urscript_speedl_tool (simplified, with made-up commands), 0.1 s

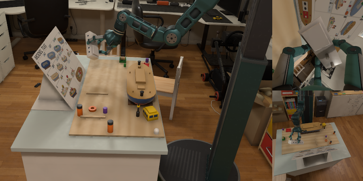R -189 543 1387, -79 54 29, -43 -82 37, 60, tips 0 -30 152, 48 28 153, -26 15 153. Base. Camera 716, 3 51 86, 100 -6 0

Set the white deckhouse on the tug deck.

speedl(in_tool([0.144, -0.006, -0.048, 0.01, 0.61, -1.21]), a=5)
rq_move(178)
set_thumb([0.000, 0.000, 0.000])
set_index([0.000, 0.000, 0.000])
set_middle([0.000, 0.000, 0.000])
set_base([0.000, 0.000, 0.00])
